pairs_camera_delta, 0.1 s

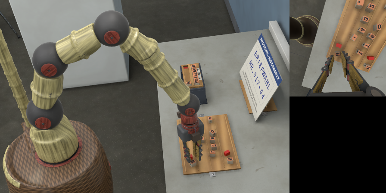R 192 237 1743, 13 75 65, 89 -37 26, 26. Camera 1385, -13 -75 -64

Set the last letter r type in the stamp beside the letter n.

position x=+0 y=-1 z=+2
